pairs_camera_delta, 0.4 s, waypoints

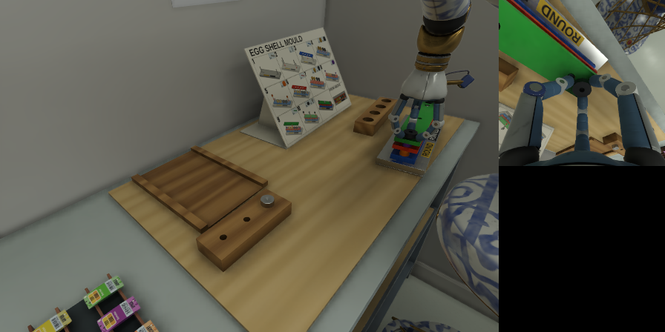R 387 -82 669, 5 83 55, -46 51 -73, 29, tips 0 -23 146, 20 10 147, -19 12 146. Base. Camera 425, -5 -83 -55

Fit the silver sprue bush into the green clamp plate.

position x=+0 y=+0 z=+0 rotation rx=+0.0 ry=+0.1 rz=+0.1 grip=+12 thumb thumb_x=+0 thumb_y=-5 thumb_z=+0 index index_x=+5 index_y=+4 index_z=+0 middle middle_x=-6 middle_y=+2 middle_z=+0 | base forward=+0 left=+0 turn_left=+0.0
